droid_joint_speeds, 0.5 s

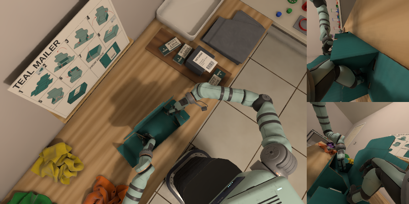R joints 42 51 -38 95 140 -48 -49, 499 -91 79, 0 64 -77, 32 73 61, 28, tips 13 11 91, 13 68 92, 5 37 62. L joints 43 50 -52 117 43 -47 -15, 506 89 23, 70 2 -72, -3 100 -1, 0, tips 12 -32 103, 17 -43 105, 2 -40 104. Torso joints 197. Base. Camera 429 102 1197, 16 -15 -98, -66 -75 0

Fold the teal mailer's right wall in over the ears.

[-0.21, 0.19, 0.36, -0.10, 0.24, -0.45, 0.06, 0.64, -0.001, -0.003, -0.001, 0.000, 0.000, 0.000, 0.000, 0.000, 0.000, 0.00, 0.00, 0.00, 0.00, 0.00, 0.00, 0.00, 1.00, 0.000, 0.000, 0.000, 0.000, 0.000, 0.000, 0.000, 0.000, 0.000, 0.000, 0.000, 0.000, 0.000]
